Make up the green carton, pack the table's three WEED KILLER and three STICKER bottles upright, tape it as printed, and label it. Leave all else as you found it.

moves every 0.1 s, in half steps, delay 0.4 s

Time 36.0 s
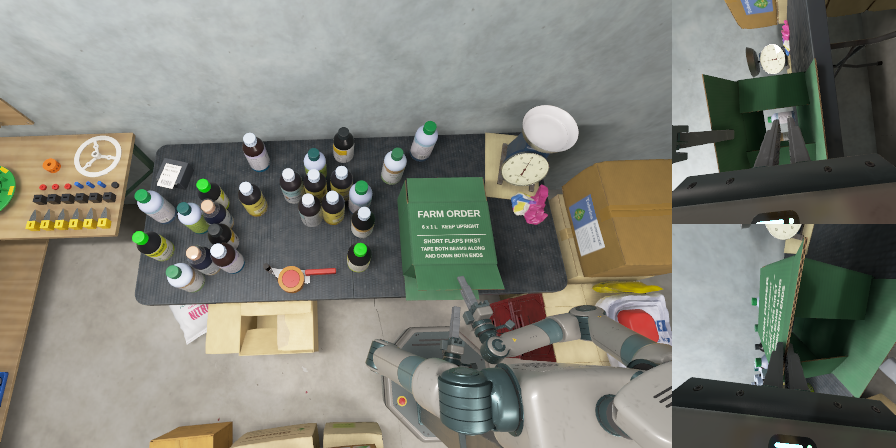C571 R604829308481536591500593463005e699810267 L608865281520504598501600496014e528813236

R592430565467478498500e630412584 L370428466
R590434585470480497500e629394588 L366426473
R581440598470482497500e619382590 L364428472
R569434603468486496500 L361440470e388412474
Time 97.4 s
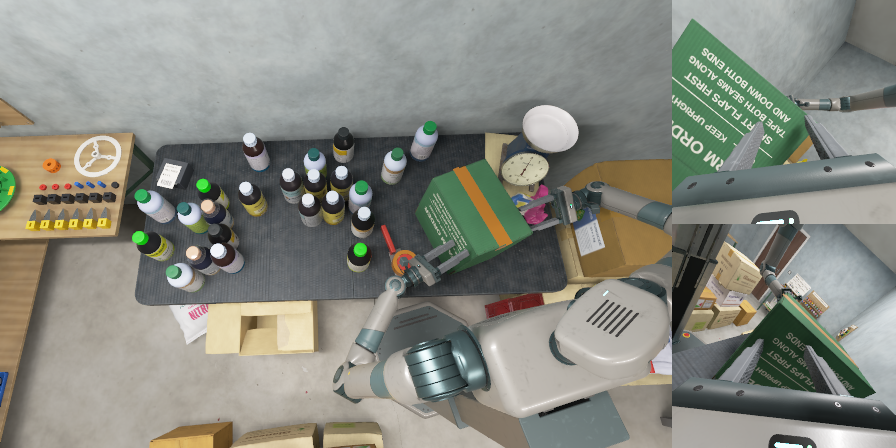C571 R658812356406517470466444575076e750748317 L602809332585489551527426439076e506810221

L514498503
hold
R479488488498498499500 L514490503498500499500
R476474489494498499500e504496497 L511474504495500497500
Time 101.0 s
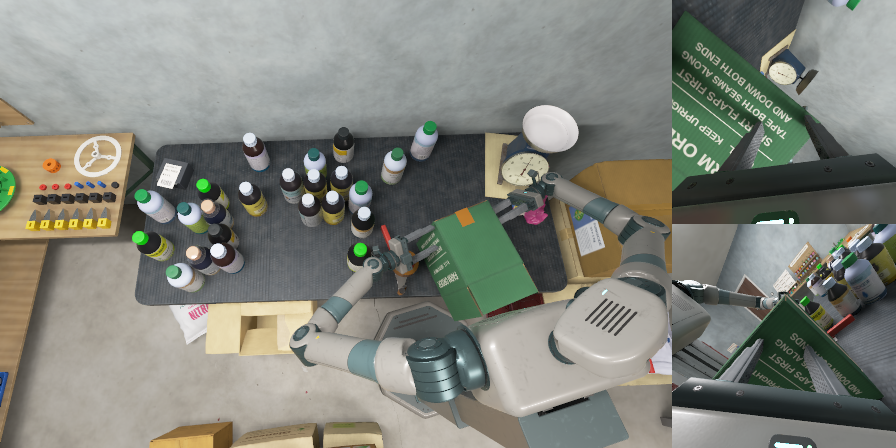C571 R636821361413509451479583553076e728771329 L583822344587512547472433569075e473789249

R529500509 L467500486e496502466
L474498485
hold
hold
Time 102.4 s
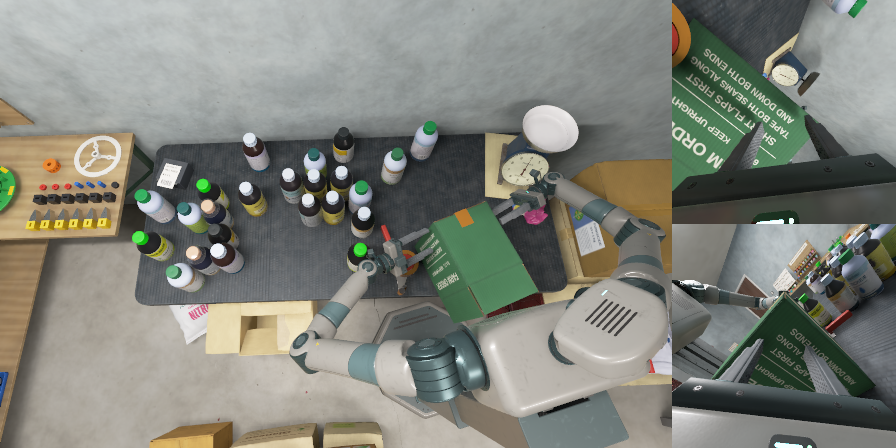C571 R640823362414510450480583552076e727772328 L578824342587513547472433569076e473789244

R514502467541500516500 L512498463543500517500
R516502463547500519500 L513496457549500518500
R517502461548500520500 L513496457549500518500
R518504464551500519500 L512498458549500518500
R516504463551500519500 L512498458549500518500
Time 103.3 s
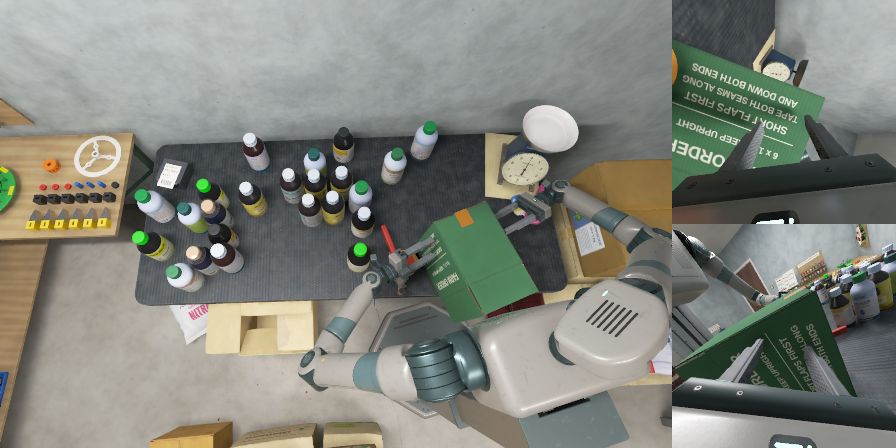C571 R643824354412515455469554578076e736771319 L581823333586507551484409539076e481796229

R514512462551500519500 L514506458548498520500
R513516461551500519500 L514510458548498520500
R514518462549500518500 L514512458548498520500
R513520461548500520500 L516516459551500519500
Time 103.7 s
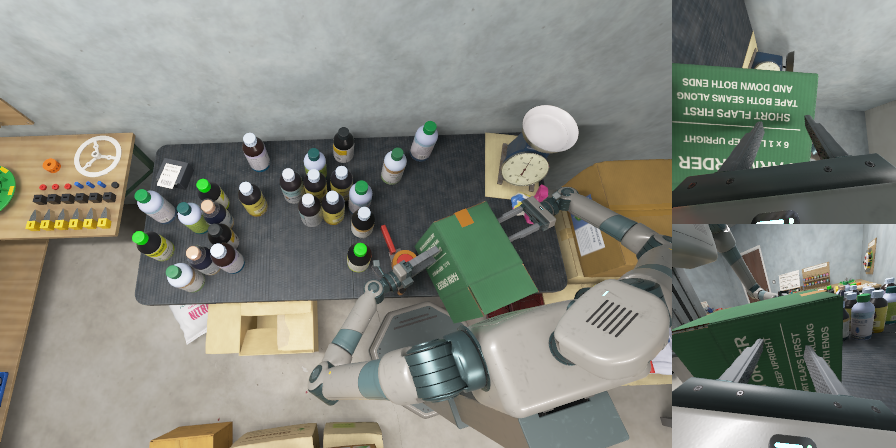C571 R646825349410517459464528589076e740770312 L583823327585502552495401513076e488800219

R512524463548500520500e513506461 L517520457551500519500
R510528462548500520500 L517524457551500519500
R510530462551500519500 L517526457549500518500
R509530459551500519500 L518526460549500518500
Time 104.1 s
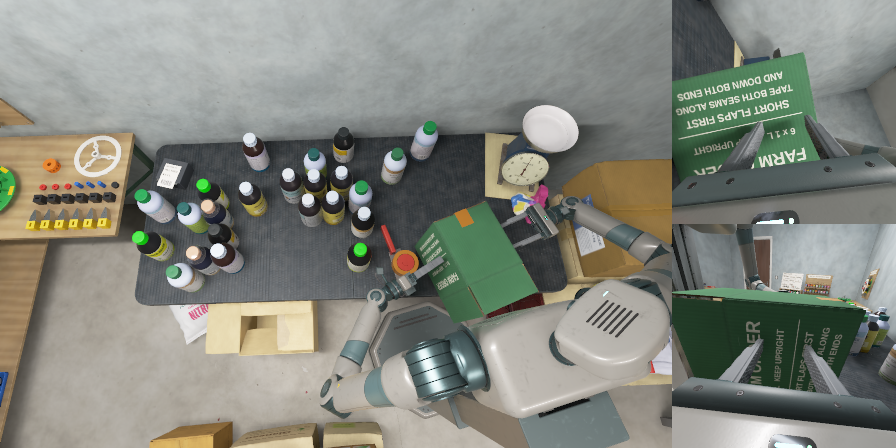C571 R648828343409518464463500593076e744770305 L586825321585498553505401487076e497803210

R509532459551500519500 L519528458548500520500e554512473
R509532459549500518500 L520530456548500520500e552510476
R509532464548498517500 L518528460547500519500e547510481
R506524473534498512500 L513522468536500513500e535508487
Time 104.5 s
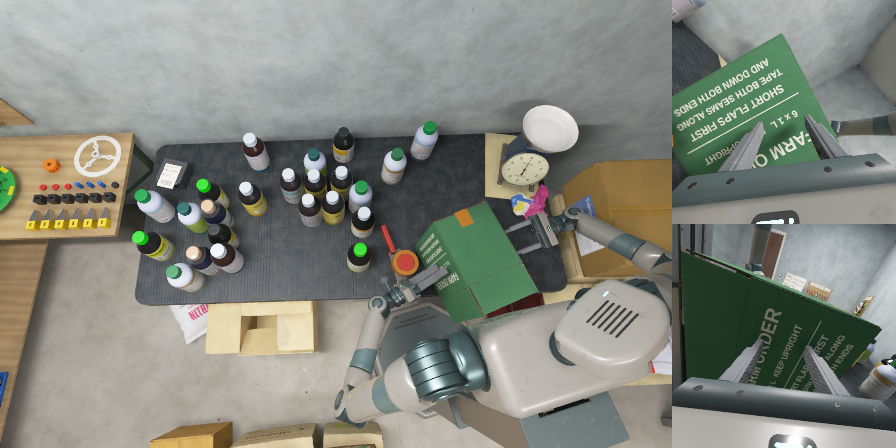C571 R650833338407517468465472589076e745772298 L589829315586492551515409462076e508806204

R503514483521500507500 Le519506495
hold
hold
hold
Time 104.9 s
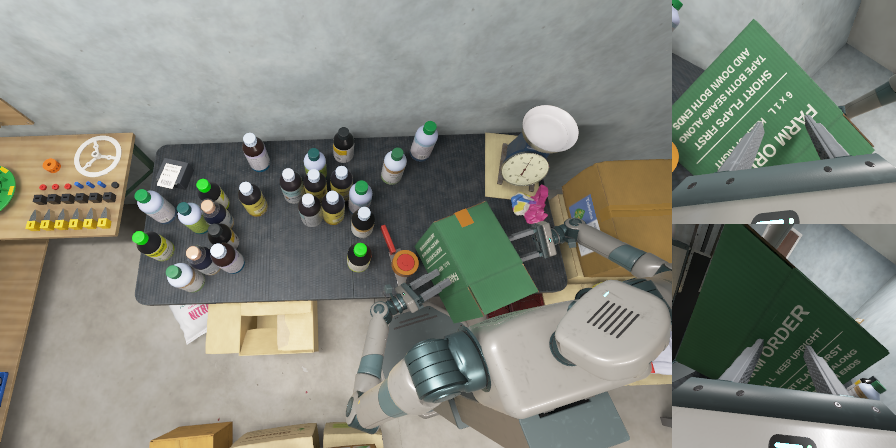C571 R652838332405515472468447579076e745775292 L592834309586489549524423441076e515808200

R499498497
R497498496 L501498498
R487498495500498500500 L505498498
R475498491499496502500 L511498501499498502500
R469498490 L516498504
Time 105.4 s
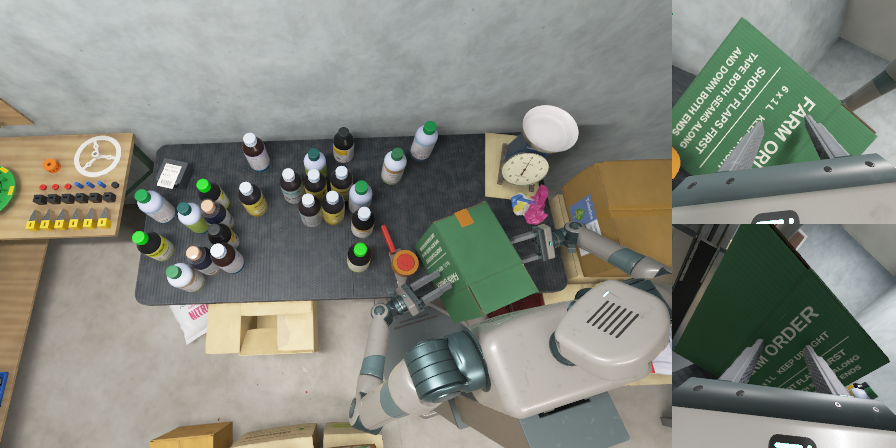C571 R652839332405515473469444577076e745775290 L592834308587488548525426438076e516808200

R468498487 L519500506
R470498488 L524500506
R473498487 L524500506
R481498489 L518498505
hold
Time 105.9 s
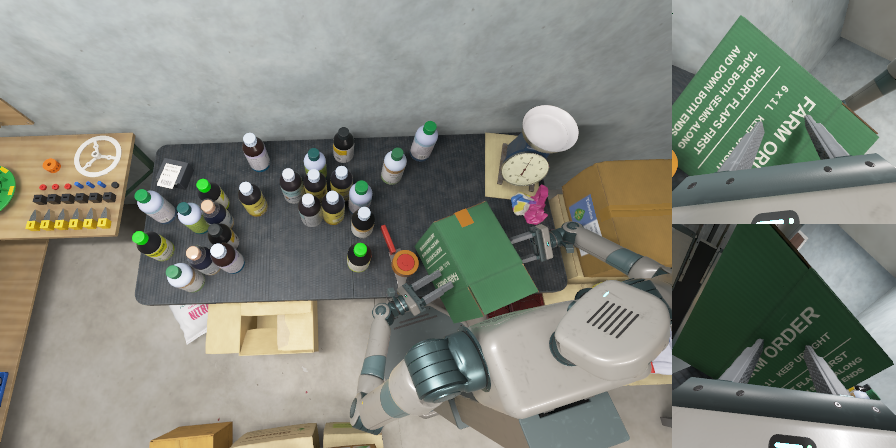C571 R649839331405514471469444577076e744777291 L594834309586489549525426438076e517808200

R482500488
R482498488 L514496503
R481486489497496496500 L513484505497502496500
R479470493493496496500 L513470510492502493500
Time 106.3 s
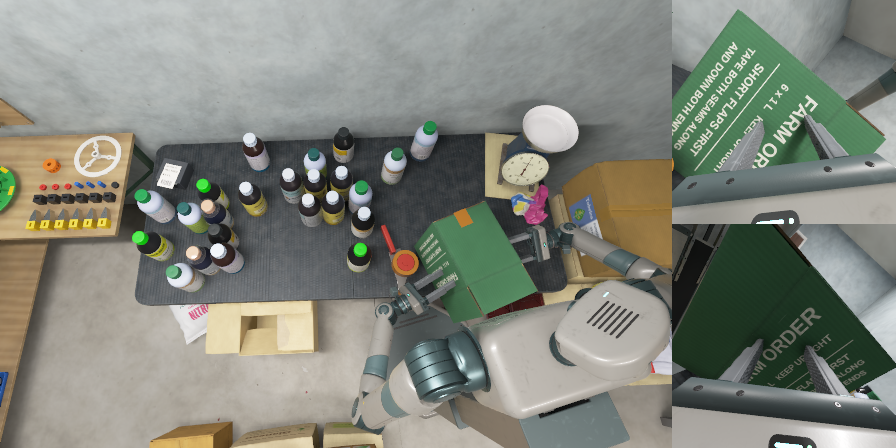C571 R647838330405514472470444577076e743778290 L596834310586490550527426439075e518808200

R477452501484498491500 L510448519485502489500
R476436507476498489500 L508432527476500486500
R472430514467498486500 L503426536469500482500
R470428517460498485500 L500426541462500481500
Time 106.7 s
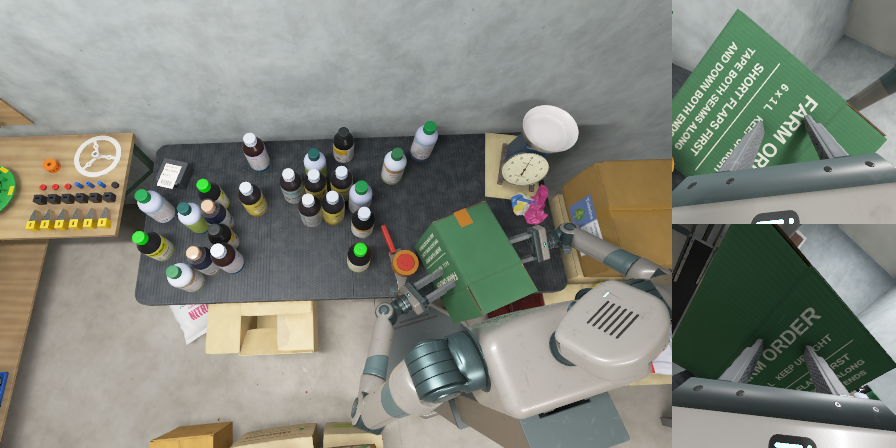C571 R647837331405514472469445578076e744777291 L595834310586490550527425440075e517808200

R468434521457498483500 L498432545459500479500
R468440524455498482500 L499436547457500478500e435488555
R468446524455498482500 L499444547457500478500e436486561
R468452524455498482500 L499452547457498478500e438486566
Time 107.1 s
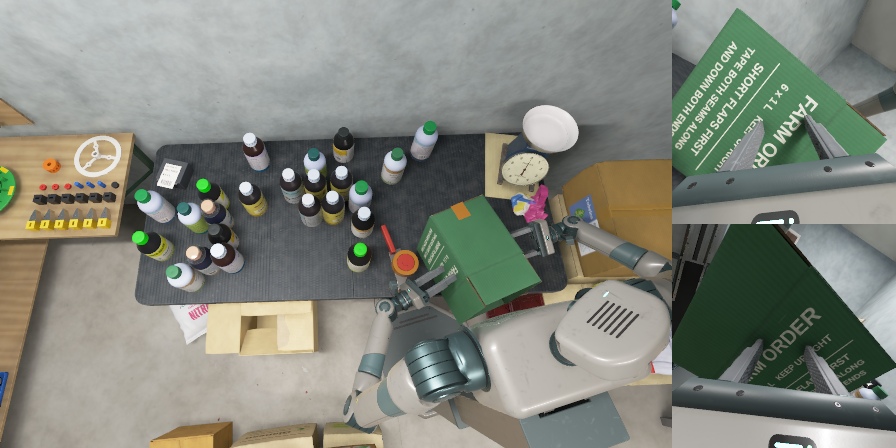C571 R645828334406516470466460585076e747771295 L594824314586493551521415452075e509806203

R469460522455498482500 L499460547457498478500
R468468521455498482500 L498468545457498478500
R468476521455498482500 L498476545457500478500
R467482523454498484500 L498484545456500480500
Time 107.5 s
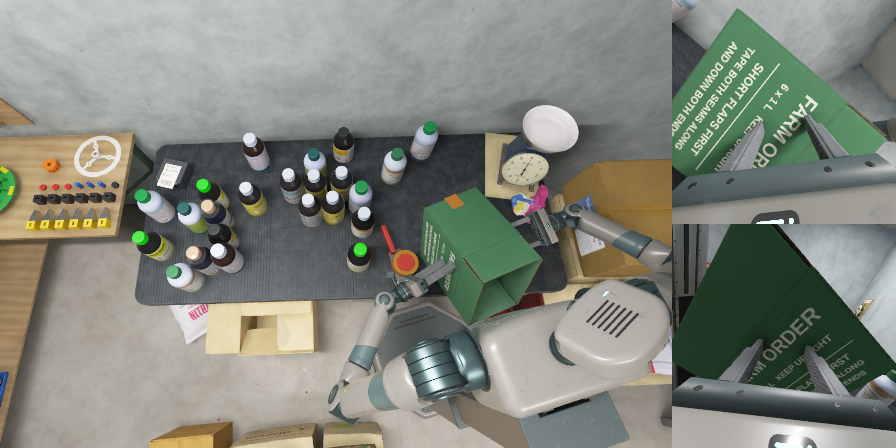C571 R643820340408517466463485592076e748766302 L592817321585497552512404474075e497803210

R468490524454498484500 L500492546456500480500
R468498524454498484500 L500500546456500480500
R469508522455498482500 L501510544456498480500
R469514519455496482500 L501518544456498480500
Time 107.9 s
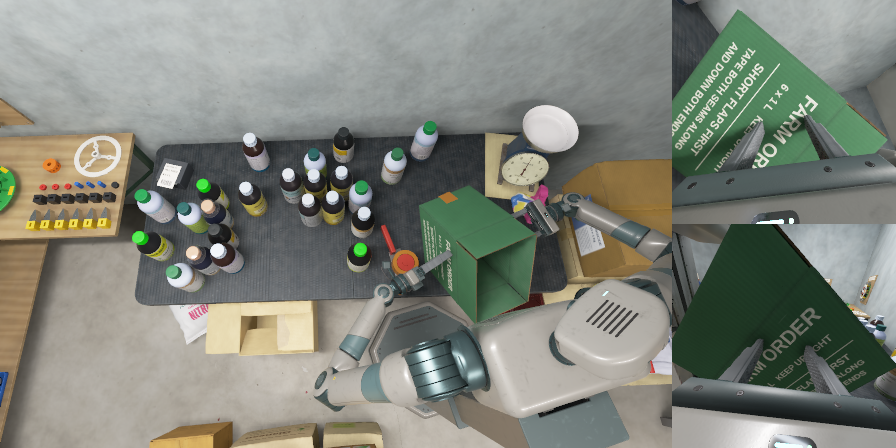C571 R641816345409518462464511592076e746765309 L589813327585501553502400498075e488800220

R469522519455496482500 L502526542456498480500
R469530519454498484500 L500534541456500480500
R470538517454498484500e441532547 L501540539456500480500e498498561
R470544517454498484500 L501548539454500479500
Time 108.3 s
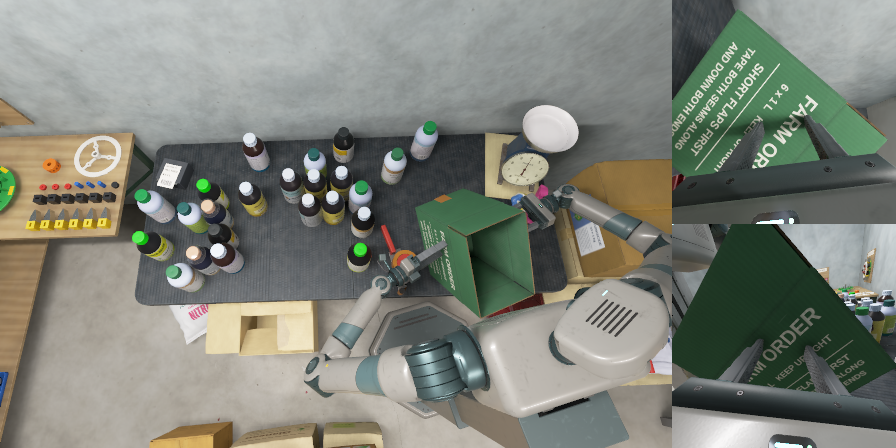C571 R639817351411516458466536587076e741767315 L587815333585505552493403522075e482797229

R470550517454496484500 L504556539454498479500
R471558516454496484500 L504562539456498480500
R472566514456496485500 L504570534458498481500
R474572510460496485500 L506576531463498484500
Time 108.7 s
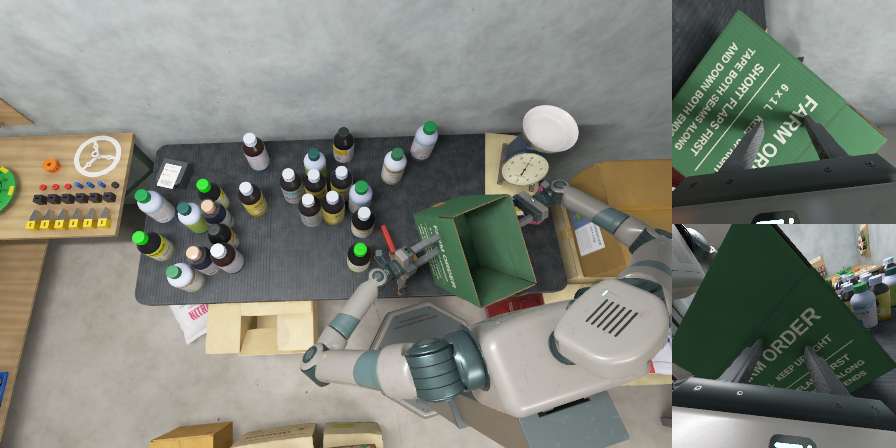C571 R637822356412514455471559576076e734771321 L585821339586509550484412544075e480795237

R475566504469496490500 L508570523471498486500
R478554499479496493500 L511556518480498491500
R479534493 L512534511
R483516490494496499500 L512514507
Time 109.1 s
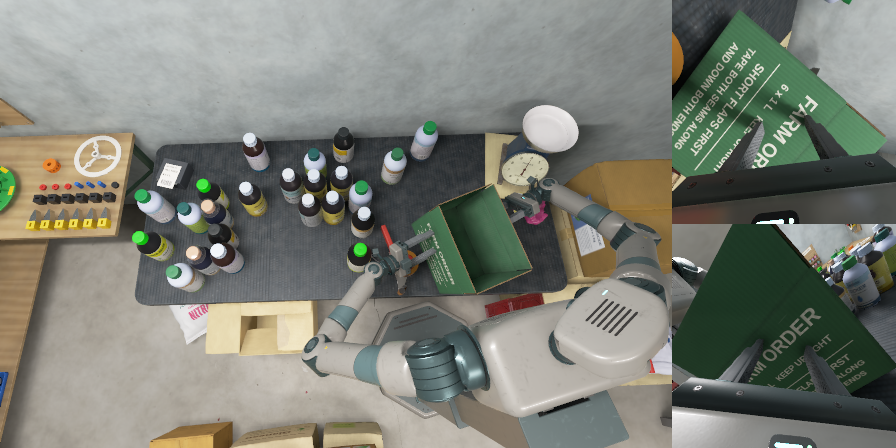C571 R636832360413511452477577560076e723777327 L583832343587513548476426563075e482797242

R493506492 L502506501499498497500
R506502497 L491502495
R520502502 L478502490
R531494506 L467496486e482490483
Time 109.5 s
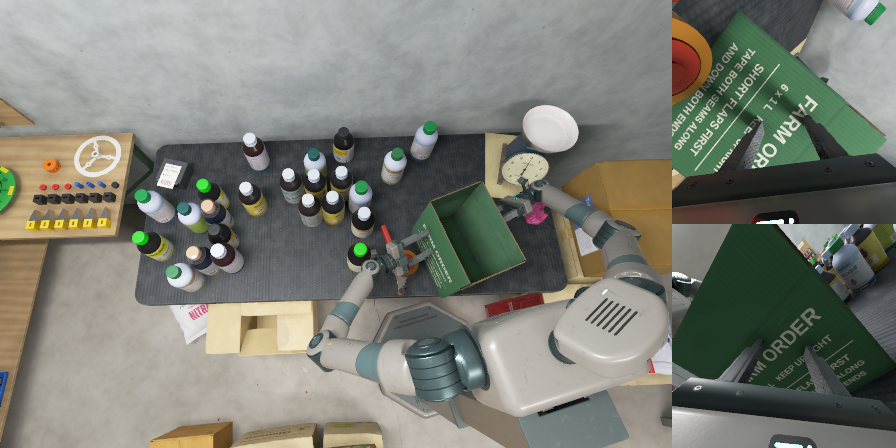C571 R635839362413510451480583553076e716781330 L583839345588514546474433570075e485799245

R537460503 L467462477
R535424490 L476426468
R534396480 L487396463
R533382475e593430477 L491382458
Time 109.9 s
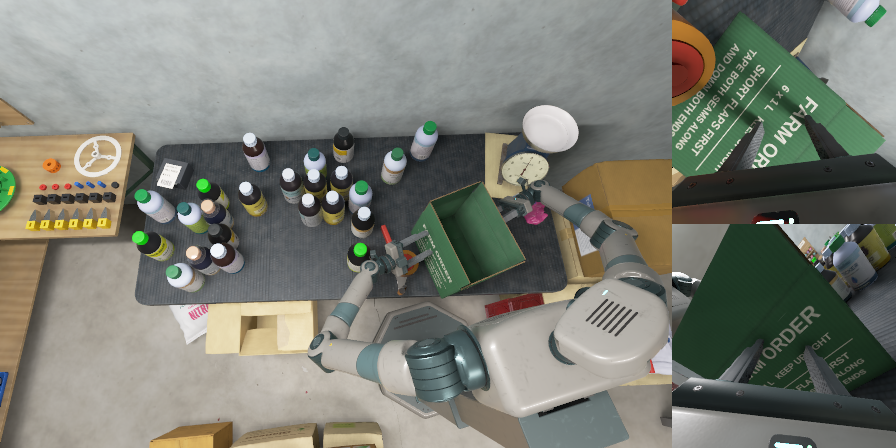C571 R637839362414510450479583552076e714781331 L581840344587513547473433569076e485799243

R533378475e589424476 L493376459
R532374476e583422478 L492376461
R532376476e575426476 L492376461
R530380475e567426478 L494382462
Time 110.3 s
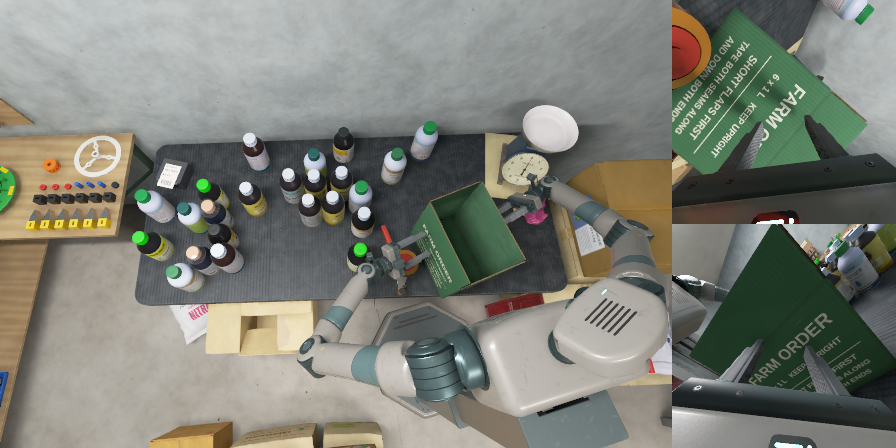C571 R643827361414510450479583552076e726774327 L577827340587514547473433569076e475791240

R522412480 L496410470
R512446486
hold
hold
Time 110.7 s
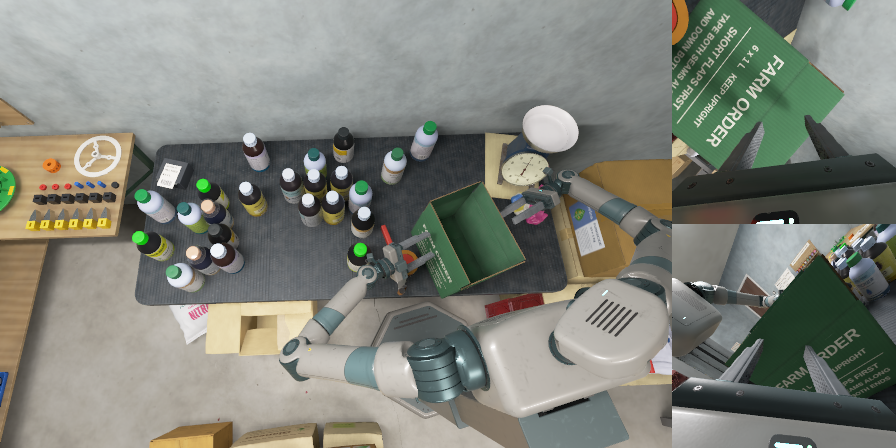C571 R647808358414510450480583552076e739762324 L576809334587514548473433569076e464779239

hold
L499498497
R501498498503500499504 L497498496503502502506
R507494504514496496500 L489502499516506513500
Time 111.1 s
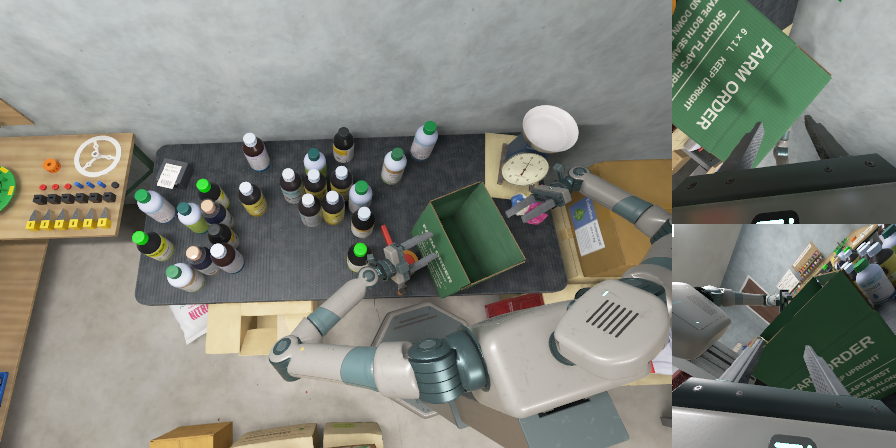C571 R649802356414510450479583552076e742757322 L576802332587513547473433569076e460775240

R512490511530492492500 L479506500530510528500
R517486519542490487500 L471510502542512540500
R520484522547488485500 L468512505548514545500e469452526
R523484524550486484500 L466512504549516548500e467448530
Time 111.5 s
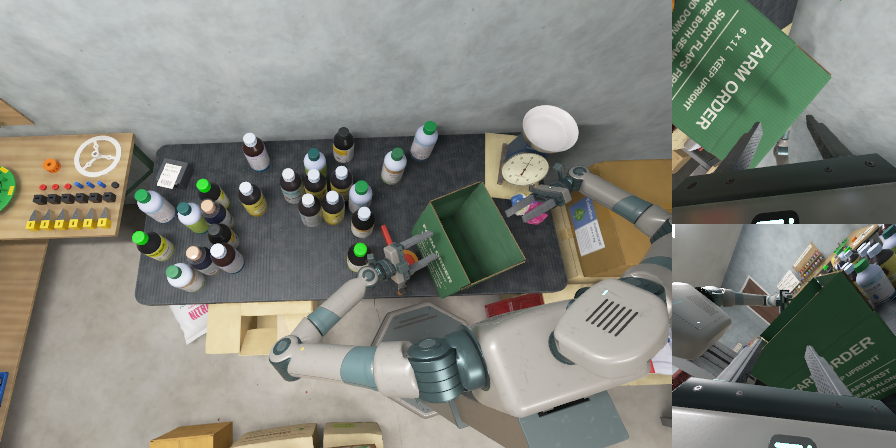C571 R649802356414511450479582553080e743757322 L576802332587514547474432568082e460775240

R523484524551484487500 L464512503548518550500e467442534
R522484526552482490500 L463514505545520550500e468438537
R520482525551480494500 L461516504542522551500e468432541
R521482523550478496500 L459518504539524554500e470428545
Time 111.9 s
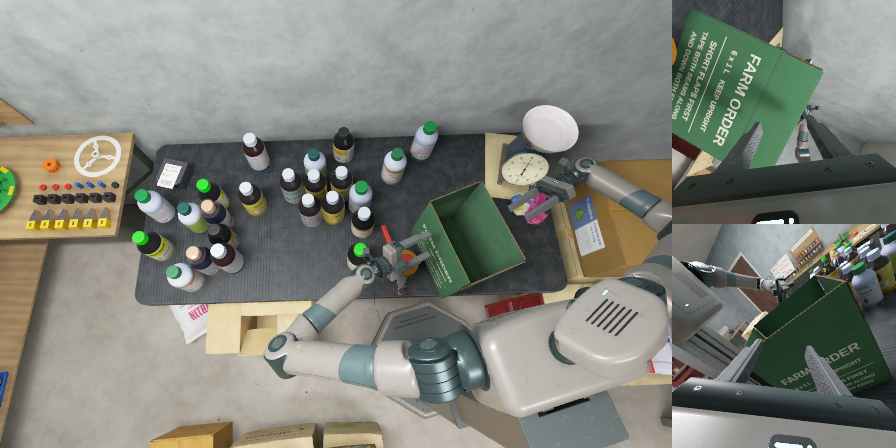C571 R652800360419528449481570569080e745751324 L571804333587522545495414551082e456769243

R521482523549476498500 L455518502535526556500
R521482521547474501500 L452518503530528558500
R519482520546472503500 L451518505527528559500
R519482520545470505500 L450520504521530560500
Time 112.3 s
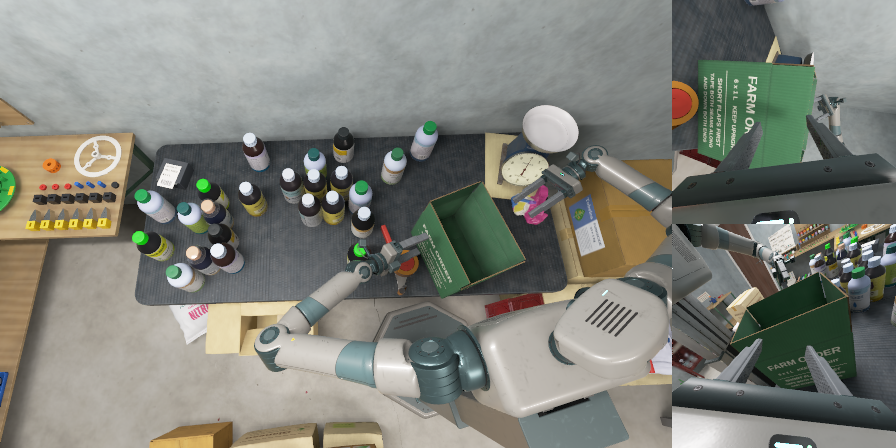C571 R655797364425545451476550583080e746746325 L566807334584535542524407529082e451759248

R517482519544470507500 L449520506519532561500
R517482519543468508500 L447522505514534561500
R517482519542466507500 L447520505511536561500
R518484517542464507500 L446520502508538559500
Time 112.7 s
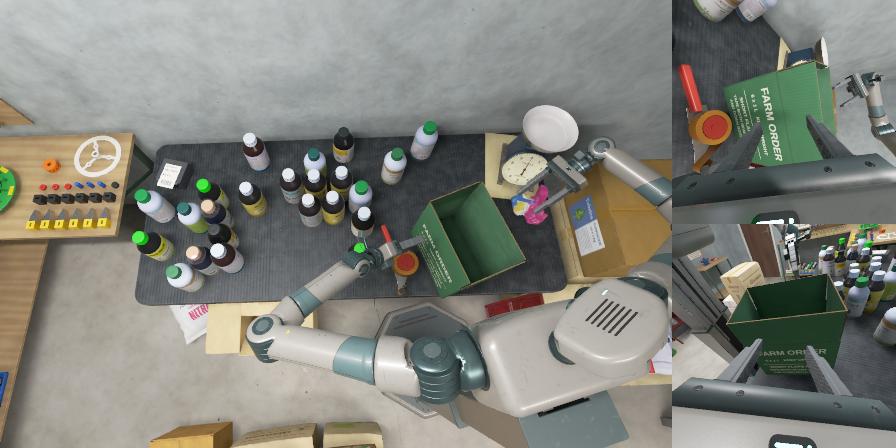C571 R659795368431556454463528589080e747743326 L559810334576553537554416509082e448750254

R518484517539464508500 L446518502504540559500
R515484518539464508500 L445518499500542557500
R516484516539462508500 L445516499497542558500
R516484516539462508500 L445516499494544556500e523466591
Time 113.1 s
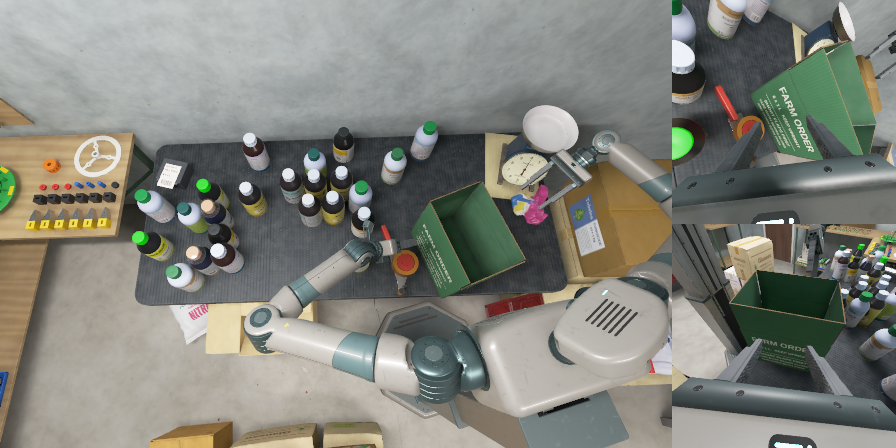C571 R661793371437564456447506585080e747741327 L551813335562573528578438491082e448745260

R516482516536460509500 L443514500491544557500
R516484516536460509500 L443514500487544557500
R514484517536460509500 L444512498483544555500
R514486517536460509500 L444510498480542553500
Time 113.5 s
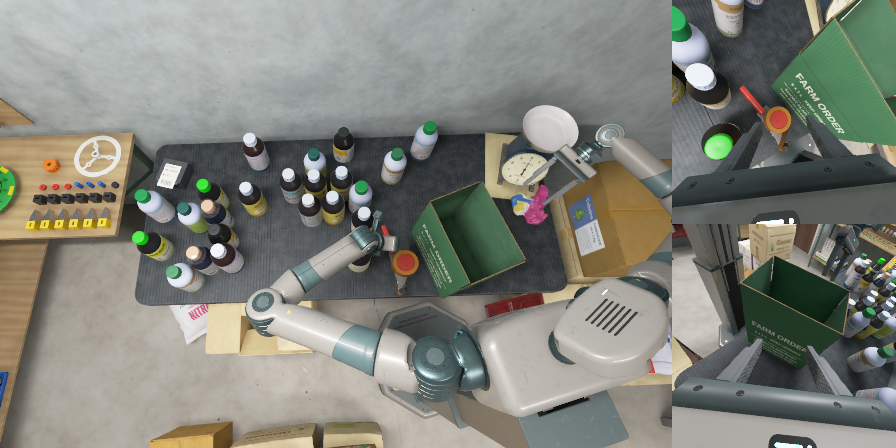C571 R664791374442570458432486572080e746741328 L543816336542589516589463473082e450741271

R514484517535460508500 L444508498476542551500
R515484515535460508500 L444508498473542552500
R515486515535460508500 L445506497470542550500
R515488515535458508500 L445506497467542550500
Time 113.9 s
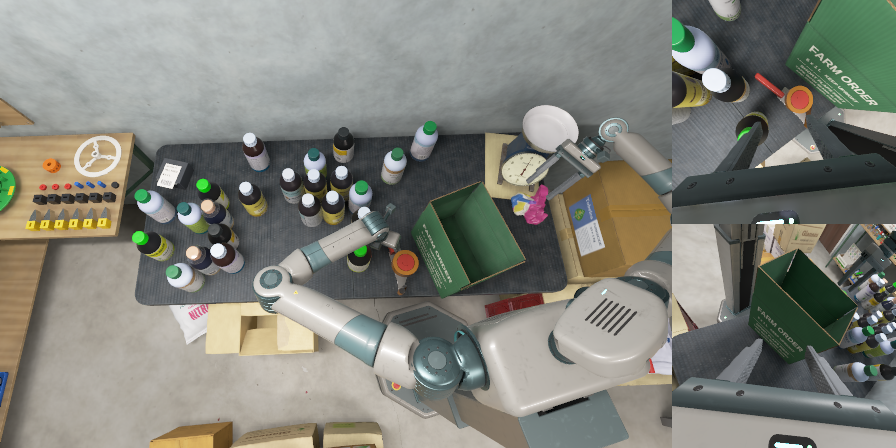C571 R666788377447575461419471551080e745740330 L534819336517599502588486454082e455736286

R515488518535458508500 L444502498465540549500
R515490518532458509500 L445502497462538547500
R515490518532456509500 L445500499462536547500e582486587
R514494517530456508500 L446500498460536547500e588476588
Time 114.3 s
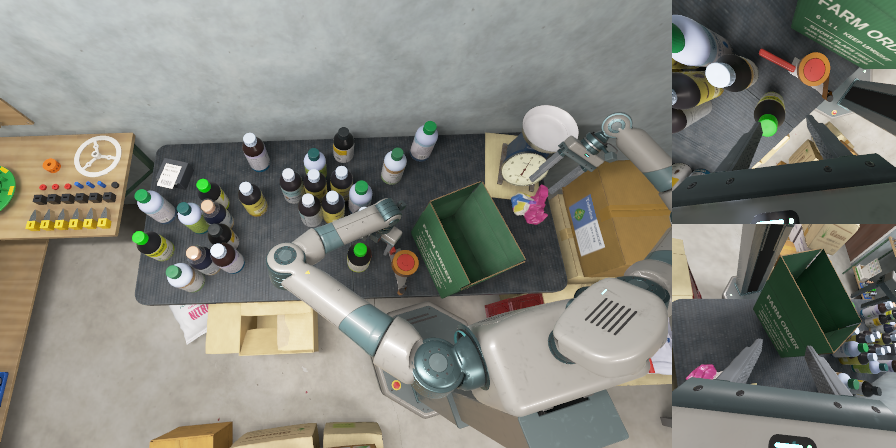C571 R669787380452580464412460527080e745740331 L526820336489599487577500436082e463733300

R514496517530454508500 L450498499462534543500e590472585
R514498517528454507500 L461496501471526532500
R516498516528454507500e489498515
R515498515527454506500
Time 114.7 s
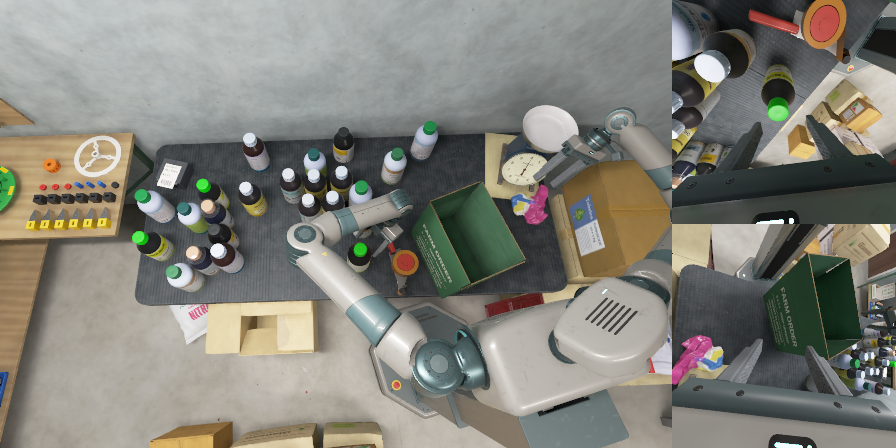C571 R671785383456584467412453499080e744739332 L518821336462588472562502422082e475731313

R515498515527452506500 L495498497498502503500
R515498515524452506500
R514498517524452506500
R515500518524452506500
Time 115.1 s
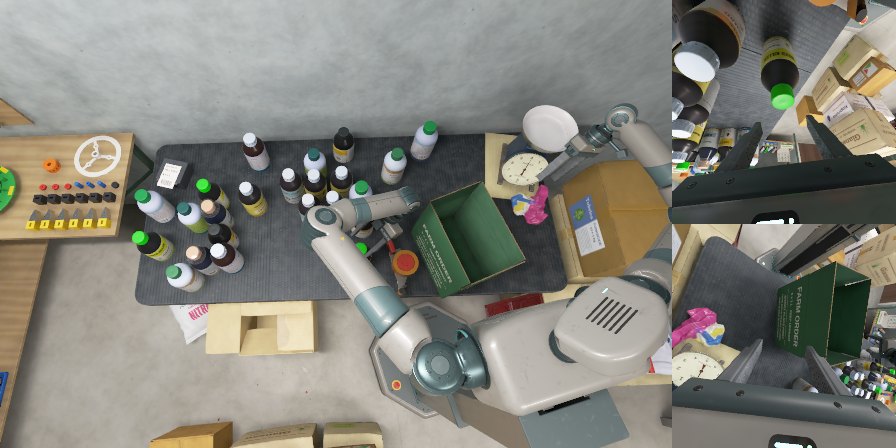C571 R674786386460587470417452470080e743739333 L513821336447578467553500415082e483728321

R514500517524452506500
R515500515523450504500 L499498497
R515498515523450504500
R515498515520450505500
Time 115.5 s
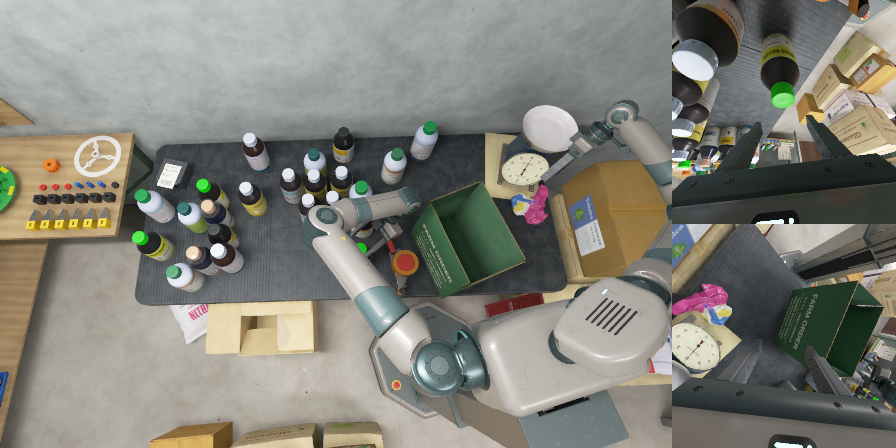C571 R676786389465589472430455444080e742739335 L513821336446577467552500415082e484728321

R514498517520450505500
R514498517520450505500
R514498517520450505500
R515498515520450505500
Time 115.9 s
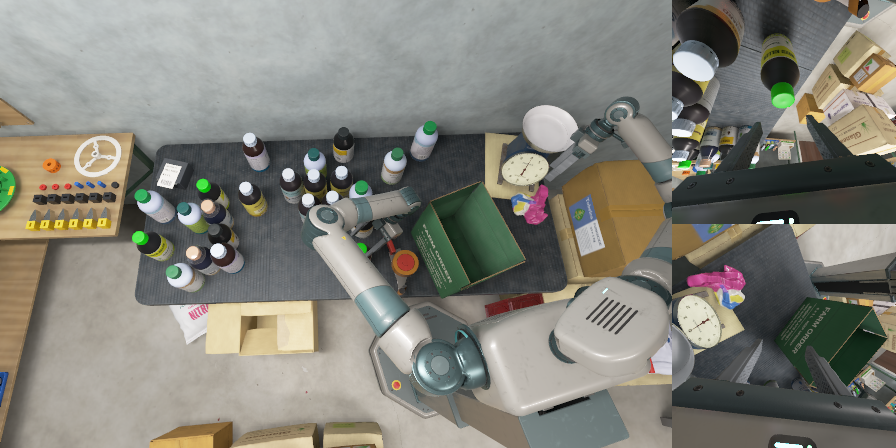C571 R679786392469592474449461423080e740739336 L513821336446577467552500415082e484728321

R513498514519450504500e493488512
R513498514519448504500e496482511
R515498515518448505500e495482513
R515498515518448505500e493490512
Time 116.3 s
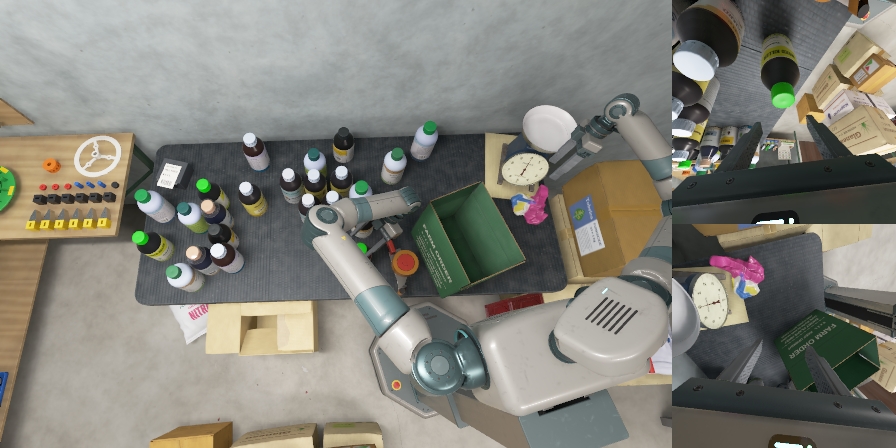C571 R681786395474593476473469409080e739739338 L513821336446577467552500415082e484728321

R515498515516448504500e491494511
R513498514516448504500
R512498516515448502500
R512498516515448502500
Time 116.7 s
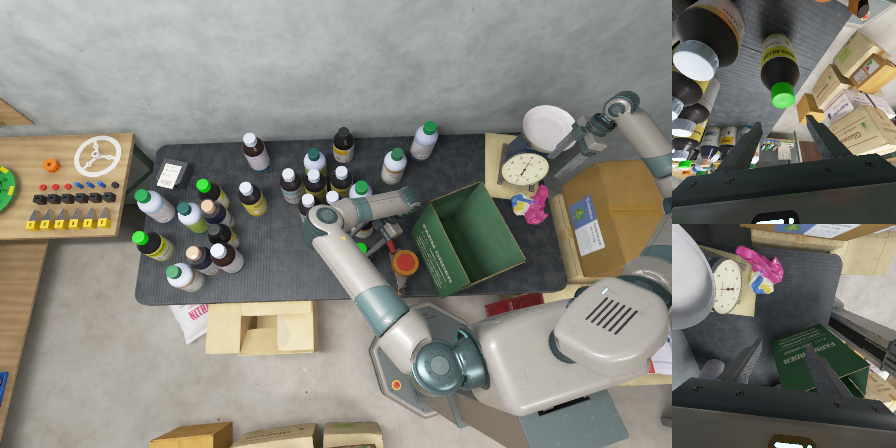C571 R683786398478595478500477403080e739737339 L513821336446577467552500415082e484728321

R512498516515448502500
R513498514514448503500
R513498514514448503500
R513498514514448503500
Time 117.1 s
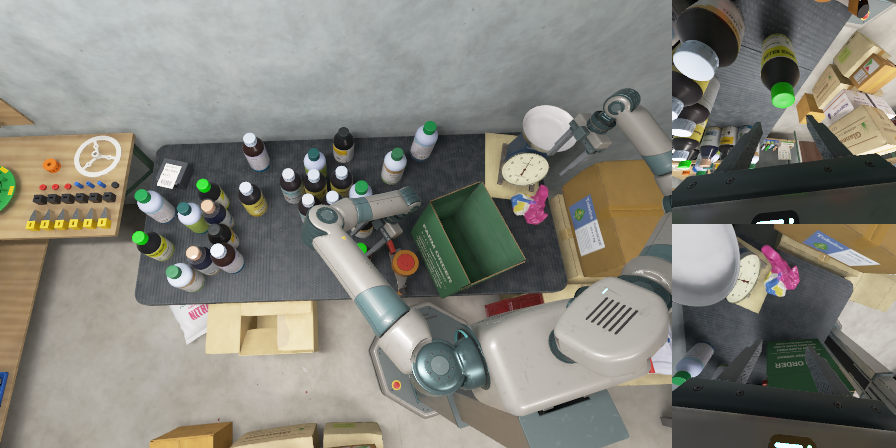C571 R685786400482596480527485405080e738736340 L513821336446577467552500415082e484728321

R513498514515448502500
R512498516515448502500
R512498516513450501500
R508498511511462501500
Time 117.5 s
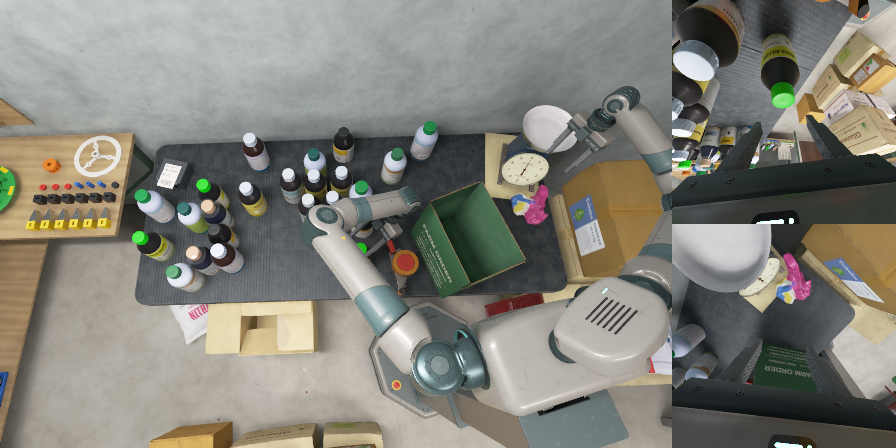C571 R688786403485597482553493415080e738736341 L513821336446577467552500415082e484728321

hold
hold
hold
R499498497500500500500
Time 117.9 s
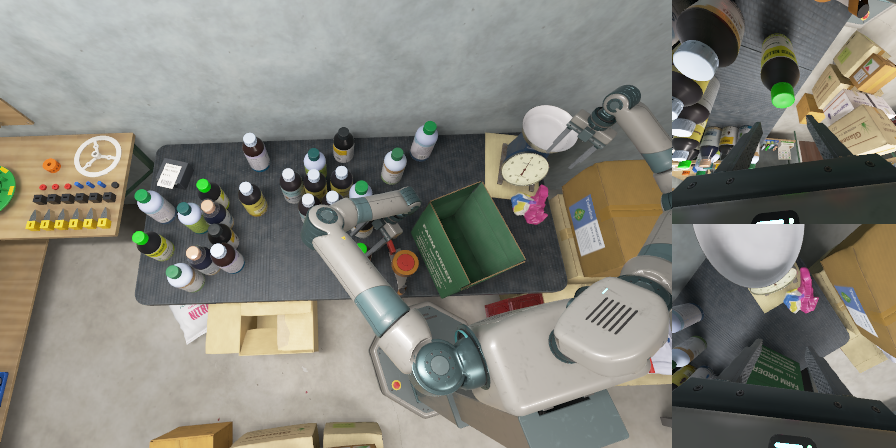C571 R690787406488598486573499432080e737735341 L513821336446577467552500415082e484728321

hold
hold
R497496496
hold
L497500496
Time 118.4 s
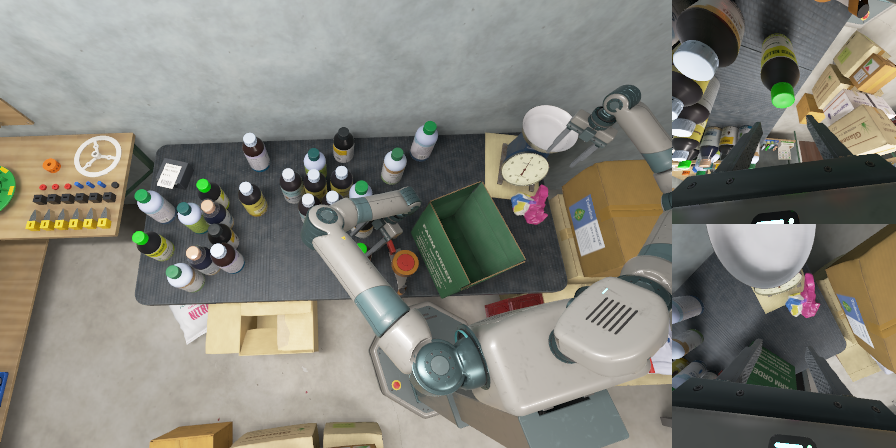C571 R690787406489598487576500435080e737735341 L513821336446577467552500415082e484728321

R498494495
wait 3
R497498496
hold
hold
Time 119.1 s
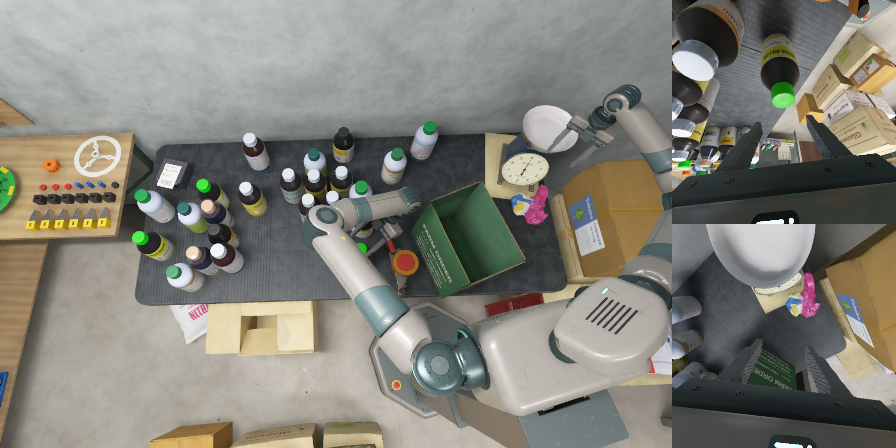C571 R690786406489598486576500435080e737735341 L513821336446577467552500415082e484728321

L499534493
L499568490501500498500
L499586490
L498582492
L498570495
L497560496
L499544497
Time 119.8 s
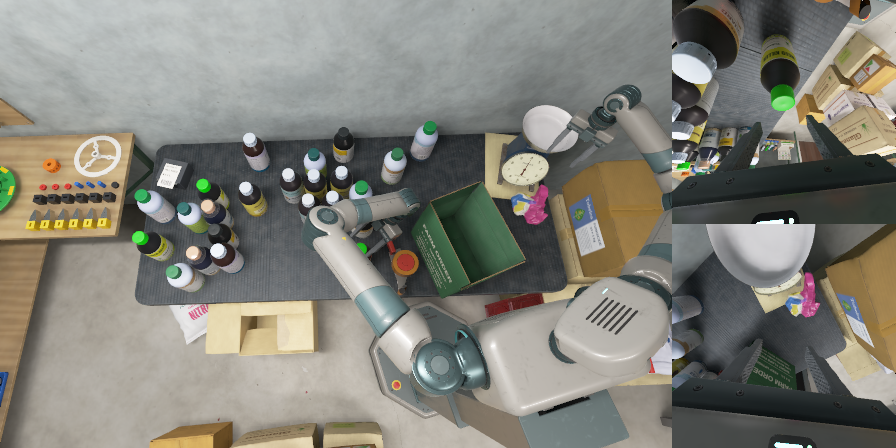C571 R690786406489598487576500435080e737735341 L513826336446577467553500415082e485733321

hold
hold
L499502497502500501460
L499498497502500501460
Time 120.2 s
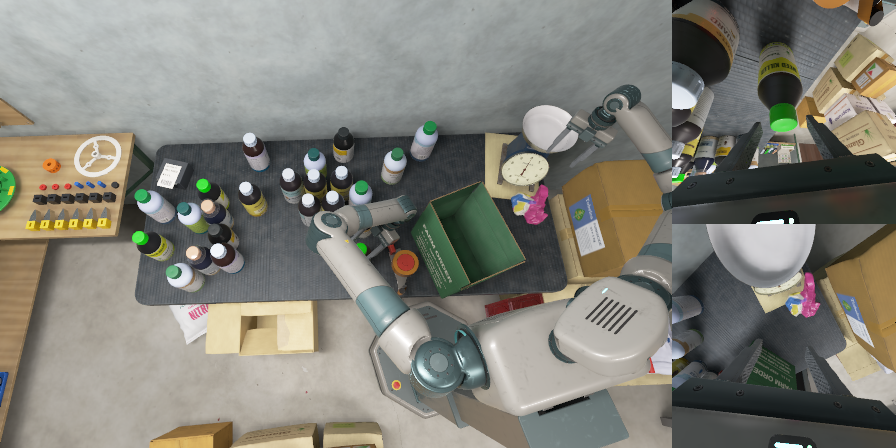C571 R690786406489598486576500435080e737735341 L513837335447578467553500415082e487740320

L499498497500500500460
L498498499500500500490
L498498499500500500490
L498498499500500500490
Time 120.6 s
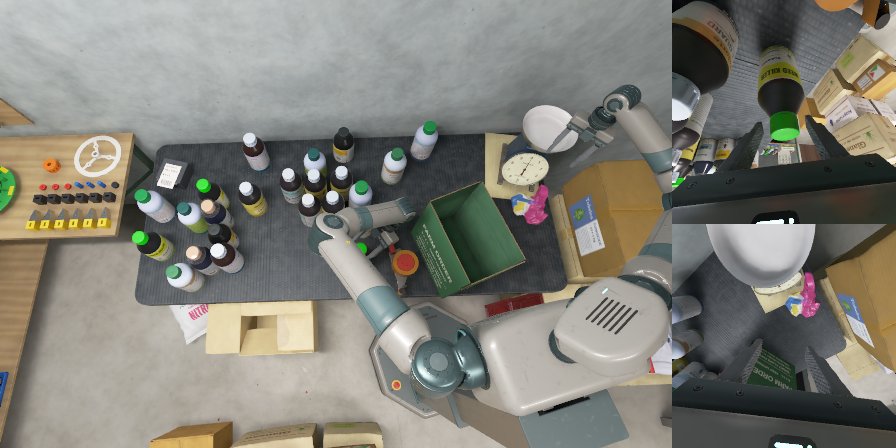C571 R690786406489598486576500435080e737735341 L513840335446578467553500415049e487741320

hold
hold
hold
hold
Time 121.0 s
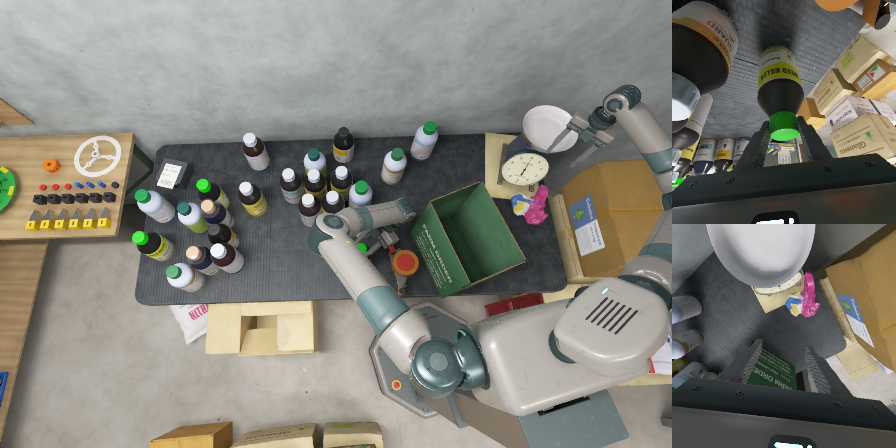C571 R690786406489598486576500435080e737735341 L513840335446578467553500415049e487741320

L499494497
L499488497
L499480497
L499472497
